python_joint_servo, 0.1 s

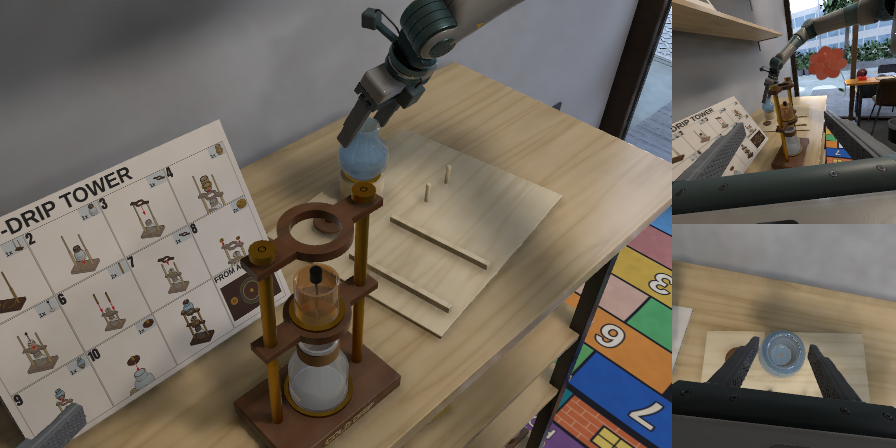R joints 94 40 -125 89 -118 45 75, 759 -324 954, 47 -6 -88, -13 -99 0, 80. L joints -2 67 -6 97 152 -70 87, 484 358 1112, 19 -98 -10, -98 -19 0, 128. Torso joints 839. Camera 189 480 1611, 46 -59 -67, -78 -62 1
right.servo_j([1.641, 0.705, -2.174, 1.557, -2.066, 0.793, 1.301])
right.gripper.move(0.080)
left.servo_j([-0.032, 1.172, -0.112, 1.697, 2.646, -1.214, 1.512])
left.gripper.move(0.128)
torso.move(0.839)

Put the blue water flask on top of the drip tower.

right.servo_j([1.642, 0.703, -2.174, 1.555, -2.063, 0.794, 1.299])
right.gripper.move(0.040)
